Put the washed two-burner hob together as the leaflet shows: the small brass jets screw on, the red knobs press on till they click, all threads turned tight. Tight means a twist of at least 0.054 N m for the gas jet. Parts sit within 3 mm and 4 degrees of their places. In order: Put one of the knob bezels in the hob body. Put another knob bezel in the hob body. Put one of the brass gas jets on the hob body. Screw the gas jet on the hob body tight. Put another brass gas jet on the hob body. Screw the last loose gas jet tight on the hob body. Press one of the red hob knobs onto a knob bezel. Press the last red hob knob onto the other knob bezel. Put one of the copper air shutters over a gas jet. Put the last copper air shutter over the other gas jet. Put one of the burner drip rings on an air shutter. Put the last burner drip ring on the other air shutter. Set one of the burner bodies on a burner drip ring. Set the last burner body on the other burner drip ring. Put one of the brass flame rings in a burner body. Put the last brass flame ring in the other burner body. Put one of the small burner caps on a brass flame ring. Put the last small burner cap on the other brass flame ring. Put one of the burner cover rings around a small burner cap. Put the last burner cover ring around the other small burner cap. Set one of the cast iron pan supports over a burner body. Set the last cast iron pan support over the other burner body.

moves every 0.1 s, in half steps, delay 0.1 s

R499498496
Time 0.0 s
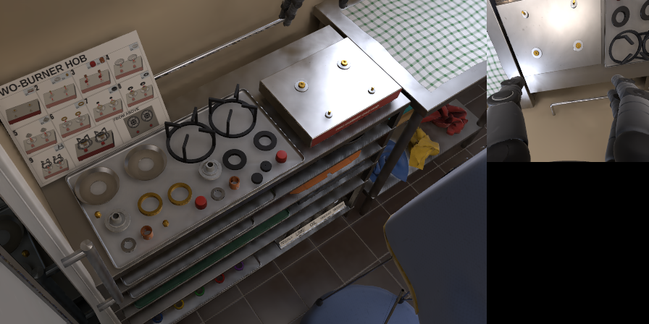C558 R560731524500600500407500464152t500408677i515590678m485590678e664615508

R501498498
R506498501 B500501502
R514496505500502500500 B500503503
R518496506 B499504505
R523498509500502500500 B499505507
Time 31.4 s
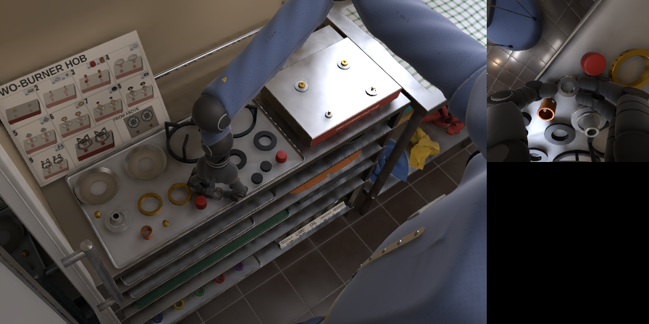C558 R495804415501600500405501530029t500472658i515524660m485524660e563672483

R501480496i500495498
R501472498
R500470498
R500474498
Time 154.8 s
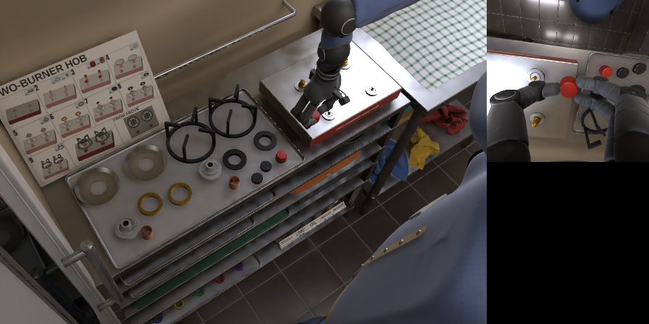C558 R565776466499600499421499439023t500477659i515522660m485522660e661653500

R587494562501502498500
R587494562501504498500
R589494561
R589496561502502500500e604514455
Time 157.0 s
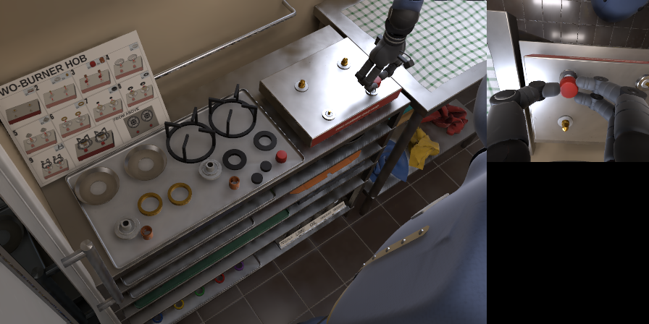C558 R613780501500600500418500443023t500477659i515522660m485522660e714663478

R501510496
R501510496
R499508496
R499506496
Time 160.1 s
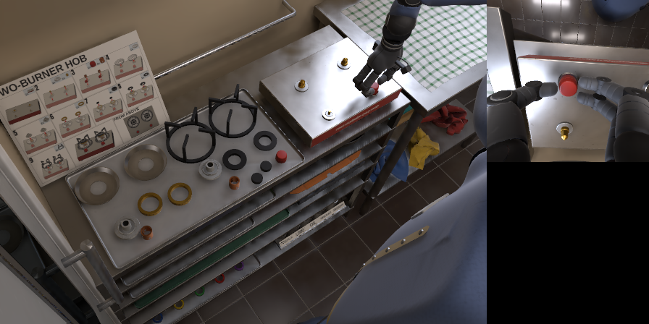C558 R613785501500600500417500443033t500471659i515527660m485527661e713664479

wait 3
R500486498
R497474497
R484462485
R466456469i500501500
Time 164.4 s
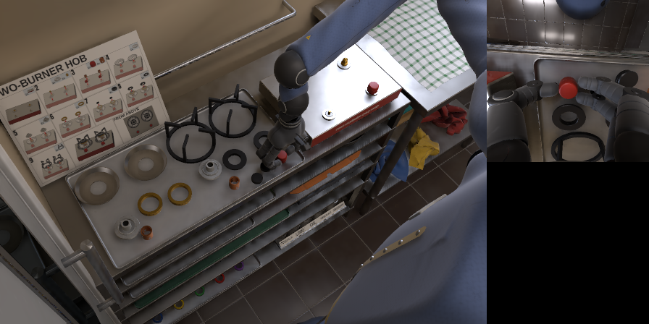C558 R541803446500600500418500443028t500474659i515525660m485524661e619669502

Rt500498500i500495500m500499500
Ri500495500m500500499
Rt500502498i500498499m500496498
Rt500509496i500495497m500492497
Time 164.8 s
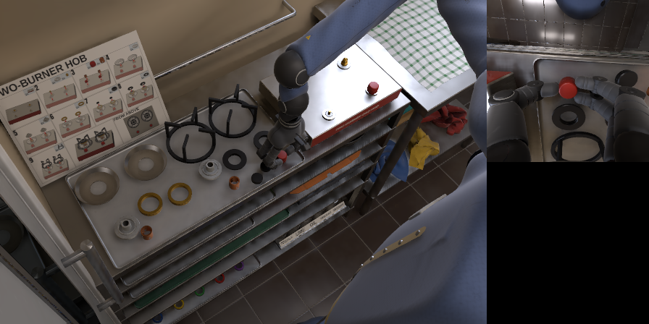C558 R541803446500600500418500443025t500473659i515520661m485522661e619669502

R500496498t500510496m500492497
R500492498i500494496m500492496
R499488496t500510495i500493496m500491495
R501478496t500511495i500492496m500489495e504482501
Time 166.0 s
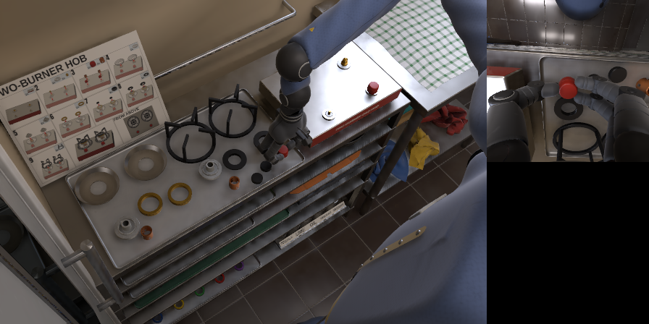C558 R541796446500600500418500443023t500475658i515520660m485522661e620664502

R502476501
R512460507
R525448517
R540444531
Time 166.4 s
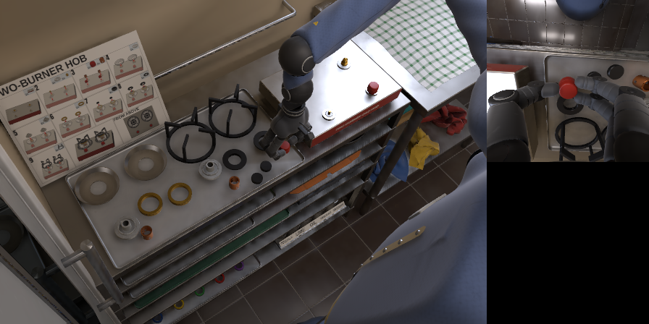C558 R543790448500600500418500443023t500475658i515520660m485522661e622661503

R553444543t500512495i500490495m500487494e593462500
R564452553t500513494i500489494m500486493
R567460556t500514493i500488494m500485492
R571470557
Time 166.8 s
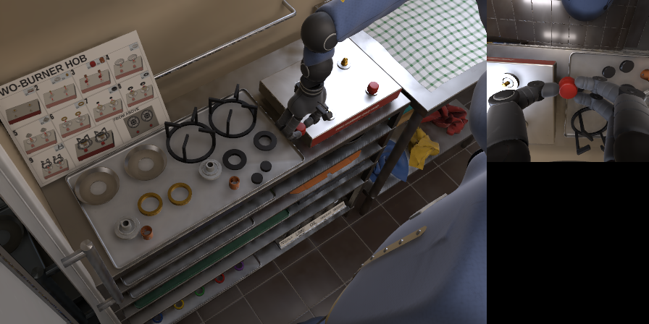C558 R554780457499600500418499443023t500475659i515520660m485522661e640654503

R572478559e609494484
R572484559
R569490556
R556500544
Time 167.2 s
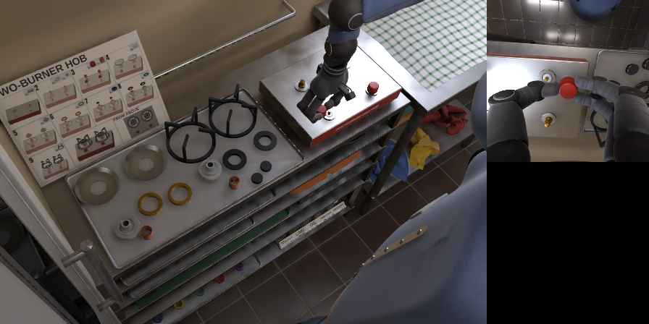C558 R568776469499600500418499443023t500475659i515520660m485522661e664653499

R541508533
R521514518
R507516504
hold
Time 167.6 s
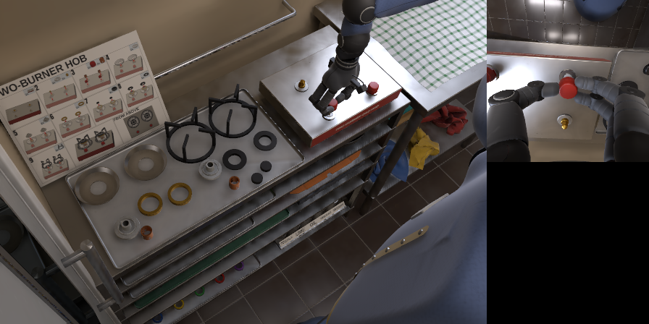C558 R577778477500600500418499443023t500475659i515520660m485521661e676656496

hold
hold
hold
R501504498
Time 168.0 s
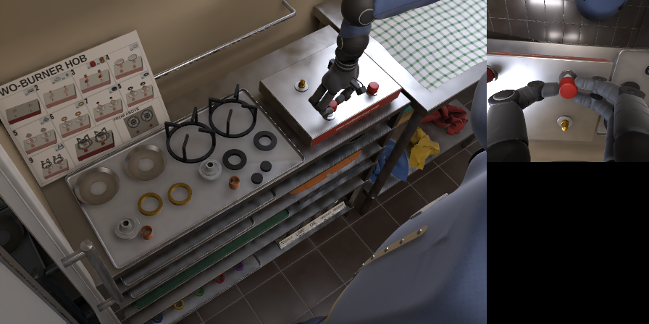C558 R577779477500600500418500443023t500475659i515520660m485521661e676656496

R501510498
R500512498
R499510496
R499510496e500502500
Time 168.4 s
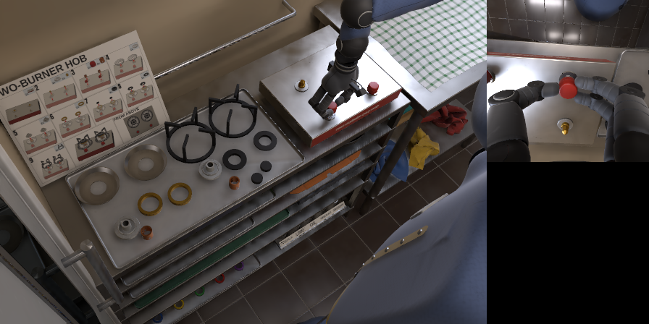C558 R577781477500600500417500444023t500475659i515520660m485521661e675657497

R501508496
R501504498
R501504498
R501502498
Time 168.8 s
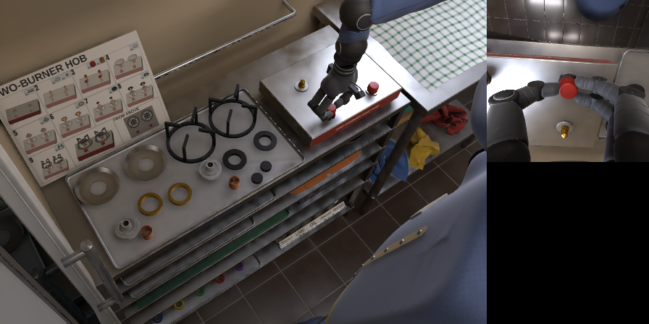C558 R577784476500600500418500443023t500475659i515520660m485522661e674657497

hold
hold
hold
R501504498
R501512498
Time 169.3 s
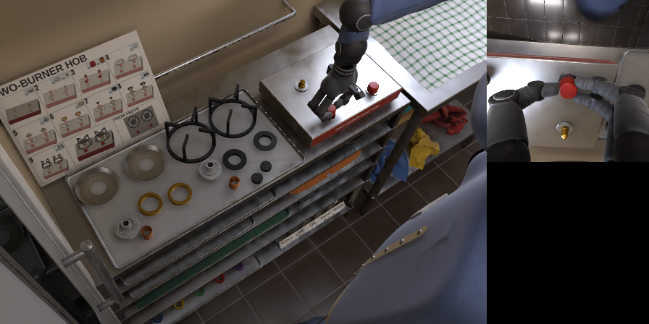C558 R577784476500600500418500443023t500475659i515520660m485522661e674658497

R501514498
R501514498
R501516498
R501516498t500515493m500486494
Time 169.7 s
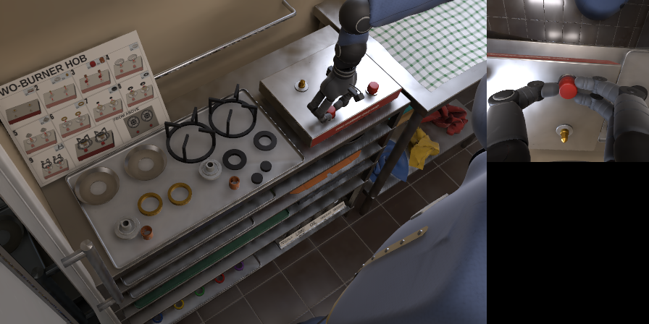C558 R577786476499600500418500443023t500475658i515520660m485522660e674659497

R502508500
R502500500
R502494500
R501490498
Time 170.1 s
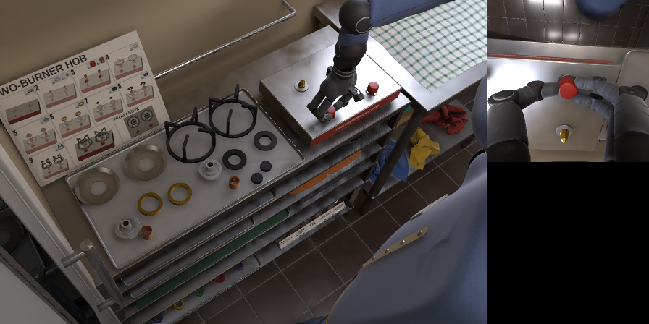C558 R577786476499600500418499443023t500475658i515520660m485521660e674659497

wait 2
Rt500511494i500490495m500488495
Rt500504498i500497498m500496498
Rt500499500i500501500m500501500
Rt500498500i500502500m500502500
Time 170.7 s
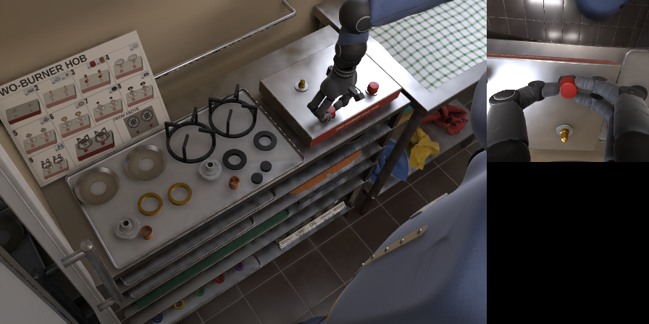C558 R577786476500600500417500443023t500476659i515521661m485522661e674659497

Rt500496500i500504500m500504500
R500496498t500495500i500505500m500505500
Rt500497499i500505499m500504499
Rm500502499
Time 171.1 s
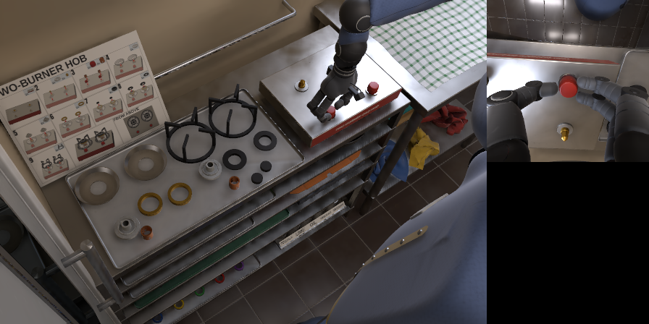C558 R577785477500600500418500443030t500472659i515524661m485525661e674658497

hold
hold
Rt500501500
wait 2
R501488496
R499476494
R487460487e490480500
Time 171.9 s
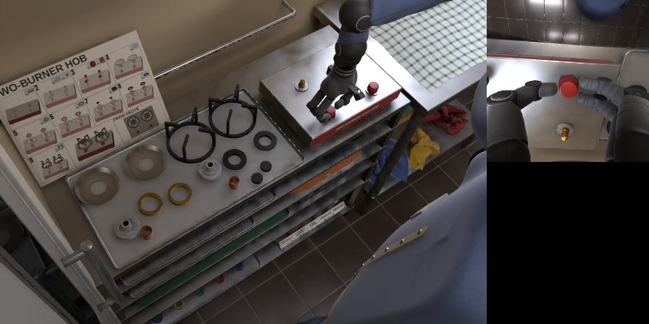C558 R577785477500600500418500443033t500472658i515527660m485527660e675658497

R469454474m500499500
R442460454i500499500
R422474439
R413488430e388490521
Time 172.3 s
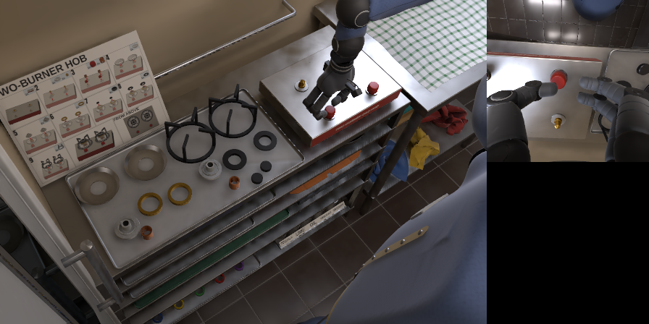C558 R571777472499600500417500444033t500472658i515527660m485527660e668654499

R413496430e384492515
R415502430e381496510
R413504430e382504506
R413506430e381506500
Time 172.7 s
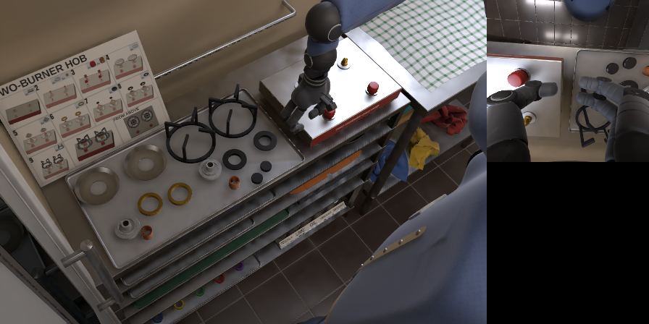C558 R555776460500600500417501444032t500472658i515526660m485526660e641652502

R413510430e384508495
R415512430e387512490
R413514430e392518487
R415516430e393522480
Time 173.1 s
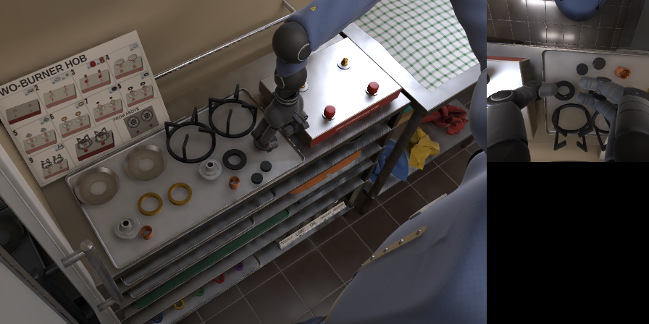C558 R534779444501600500417501444032t500472658i515526660m485526660e614652501

R416522432e394526476
R418526433e399526475
R424530438e404528469
R438536449e426530474
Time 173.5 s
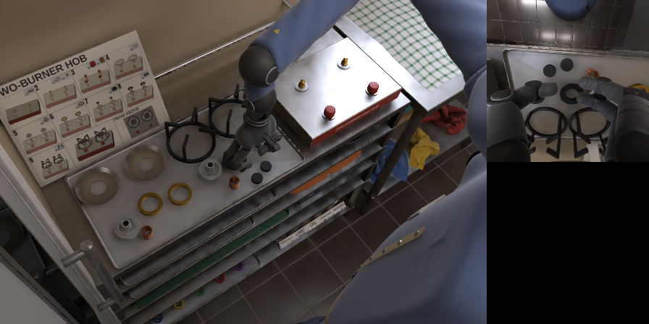C558 R517783430501600500417501444032t500472658i515526660m485526660e590656496

R458536463
R481528480
R494520493
R500510498
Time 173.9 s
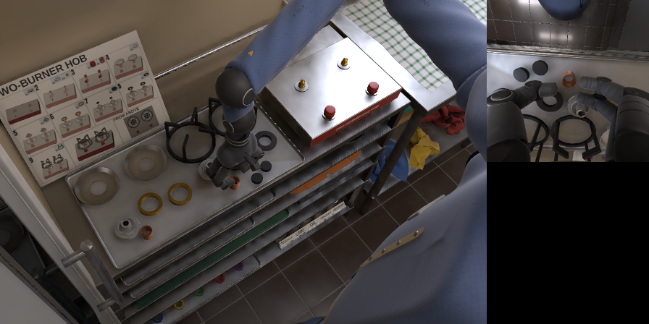C558 R507791422501600500417501444032t500472658i515526660m485526660e577662491

hold
hold
hold
hold
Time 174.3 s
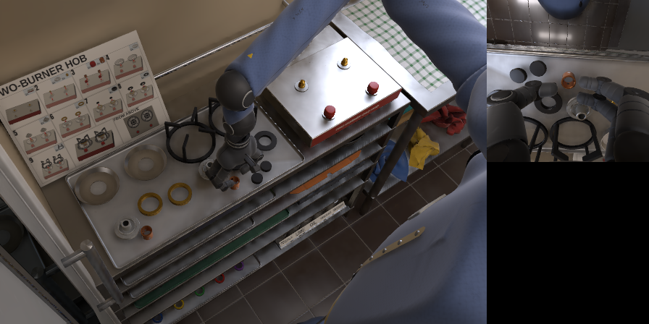C558 R507793422500600500417500444032t500472658i515526660m485526660e577664491

R501498498
hold
hold
R501498498
hold
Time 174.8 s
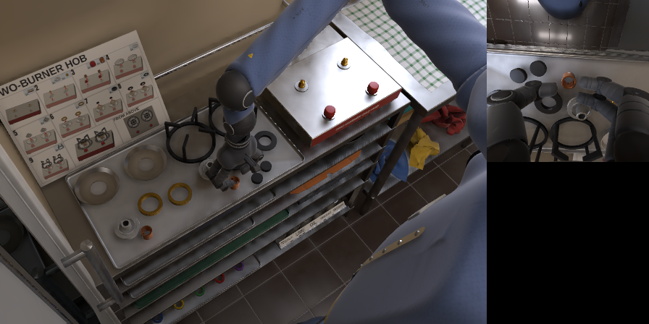C558 R507793423500600500418500443032t500472658i515526660m485526660e577664491

hold
R499510496
R497524497
R497530497
R495528497
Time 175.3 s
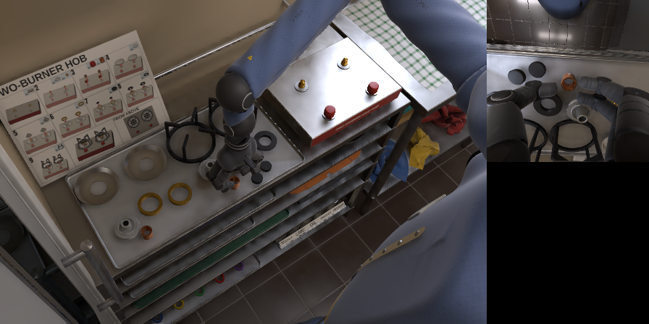C558 R507795422500600500418500443032t500472658i515526660m485526660e576666491

R497522497
R501518496
R501510498
R500506498
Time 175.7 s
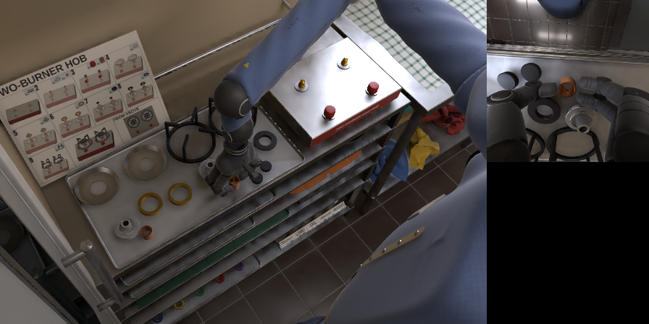C558 R506801422500600500418500443032t500472658i515526660m485526660e576670490

hold
hold
Rt500504500i500496500m500496500
Rt500505500i500495500m500495500
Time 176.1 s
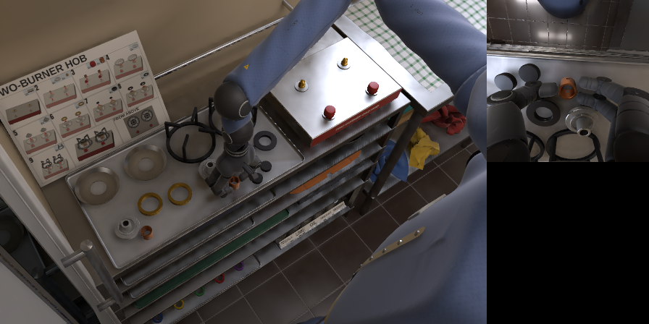C558 R506802422500600500418500443032t500472658i515526660m485526660e575671490

Ri500495500m500495500
Rt500503500i500495500m500495500
Rt500498500i500495500m500498500
Ri500499500m500500499
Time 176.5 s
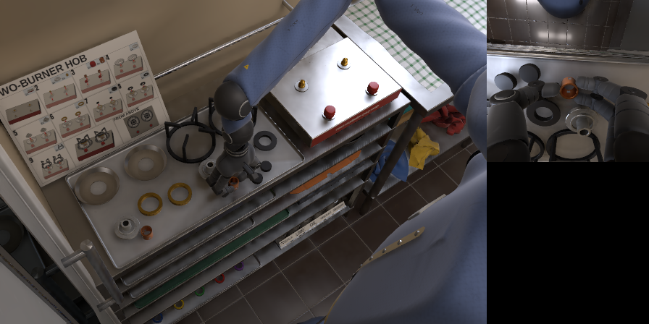C558 R506802422500600500418500443023t500476658i515521660m485522660e576671490

Rt500501499i500499499m500498499
R501498498t500505498i500499499m500497499
Rt500503499
R501492498i500498499
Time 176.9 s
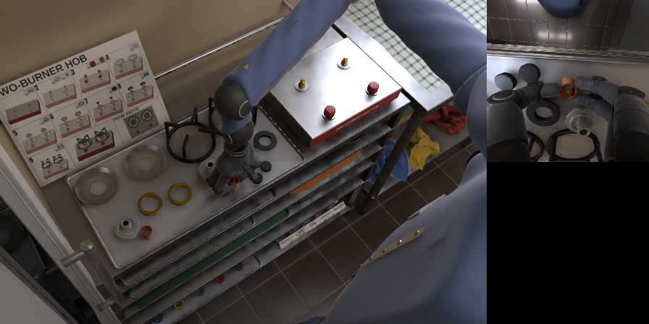C558 R506802422500600500418500443022t500475658i515520660m485520660e576671490

R500486498t500503499i500497499m500497499
R500478498i500497498m500496498
R499472496e505482503
R499470496t500505498i500495498m500495498e505474505
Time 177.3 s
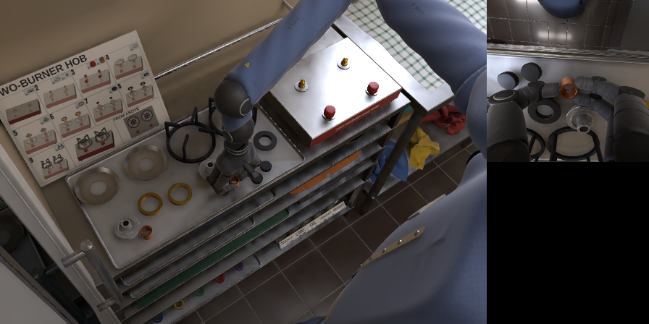C558 R506800423500600500418500443021t500476658i515519660m485520660e576669491

R499472496t500506498m500494498
R501484496t500507498
Ri500494498m500493497
hold
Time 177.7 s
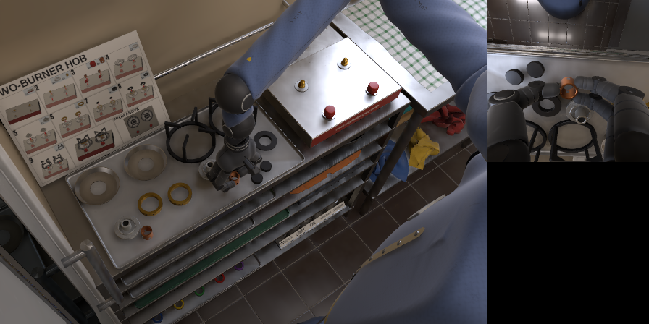C558 R506795422500600500417500443020t500477658i515519660m485520660e576665491

hold
R502488500
R507476504
R519464520
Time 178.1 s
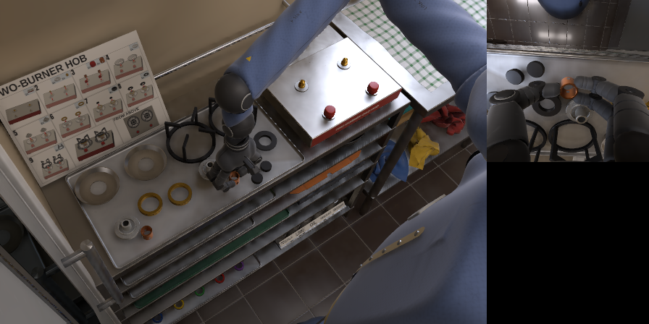C558 R506794422500600500418500443020t500477658i515519660m485520660e576665491

R533458535
R548456556
R560458570e601466534
R566464579e613470533
